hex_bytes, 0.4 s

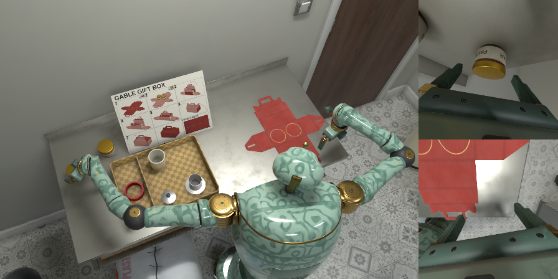R 583 1464 874, 1 100 0, 81 0 59, 110. L -553 1497 730, -57 77 30, -45 1 -89, 110. Base. Camera 1561, 2 86 51, 100 -2 0

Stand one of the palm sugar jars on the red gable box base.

80080080080080080000082480D9AF7FC7EF806000800800800
